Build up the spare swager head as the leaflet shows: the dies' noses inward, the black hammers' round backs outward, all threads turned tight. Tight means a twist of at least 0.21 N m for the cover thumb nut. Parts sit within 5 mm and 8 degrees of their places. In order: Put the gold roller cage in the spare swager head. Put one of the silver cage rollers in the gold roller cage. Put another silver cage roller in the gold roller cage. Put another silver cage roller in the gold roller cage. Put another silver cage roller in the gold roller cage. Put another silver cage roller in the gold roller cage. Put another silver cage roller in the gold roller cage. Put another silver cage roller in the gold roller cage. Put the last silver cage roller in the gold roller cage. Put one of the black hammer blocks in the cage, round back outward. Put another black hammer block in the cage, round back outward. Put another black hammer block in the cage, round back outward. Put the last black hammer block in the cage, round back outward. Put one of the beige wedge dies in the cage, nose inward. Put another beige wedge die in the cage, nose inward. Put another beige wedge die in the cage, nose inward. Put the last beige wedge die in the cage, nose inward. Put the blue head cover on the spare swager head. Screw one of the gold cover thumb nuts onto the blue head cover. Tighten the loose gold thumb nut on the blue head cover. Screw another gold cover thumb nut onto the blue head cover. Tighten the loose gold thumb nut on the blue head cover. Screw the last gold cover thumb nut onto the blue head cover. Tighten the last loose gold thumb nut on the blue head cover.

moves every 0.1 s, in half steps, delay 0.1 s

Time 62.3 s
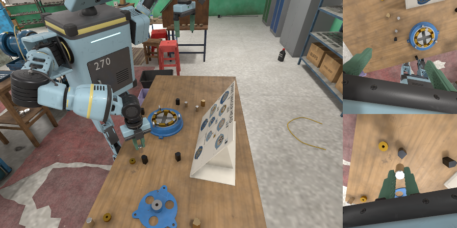C538 R452656391500600500589500546019e382570376 L507571495501600500437500423110e485510570

R547502608
R549498606
R549500606
R549500606
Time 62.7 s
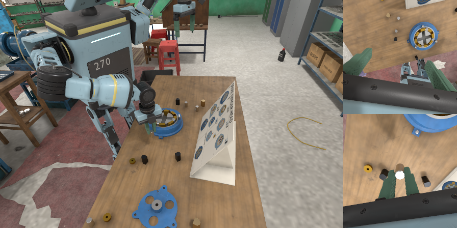C538 R463656414500600500589500546019e397570384 L507571495500600500437500423110e485510570

R549500606
R549504604e569508565
R547512600e567512569
R535528574
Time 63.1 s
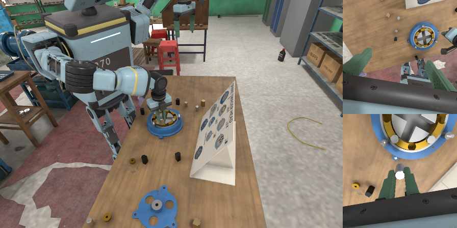C538 R474657437499600500589500546019e413572397 L507571495501600500437500423110e485510569

R518542544
R508534516
R502522502
hold
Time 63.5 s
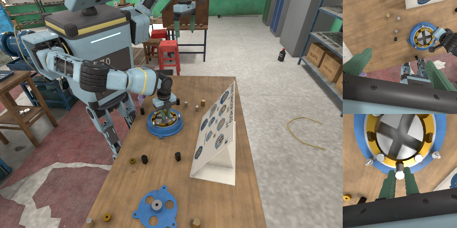C538 R478664445500600500589500546019e420577405 L507571495500600500437500423110e485510569

R500504500
hold
hold
hold
R498502502500500498500
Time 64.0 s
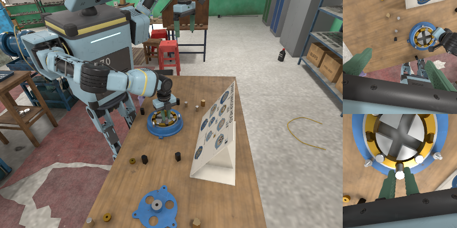C538 R478665445500600500589500546019e420579406 L507571495500600500437500423110e485510570

R496504504500500496500
R498508502
R500510500498500498500
R500512500
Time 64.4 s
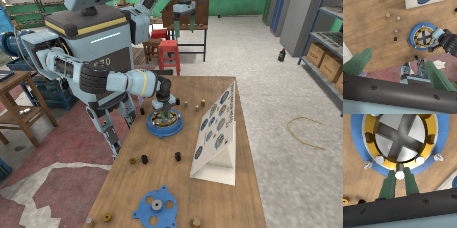C538 R477666446502600500589499546019e420579405 L507571495500600500437500423110e485510570

R500510500500500500500
R500512500
R500510500
R500510500
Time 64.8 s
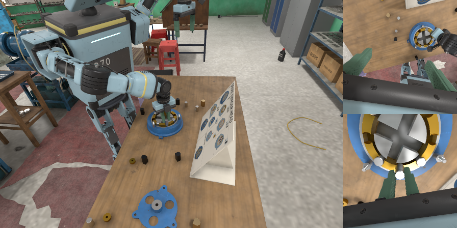C538 R477669446502600500589499546019e420580406 L507571495500600500437500423110e485510570

R500510500
R500512500
R500512500
R500510500
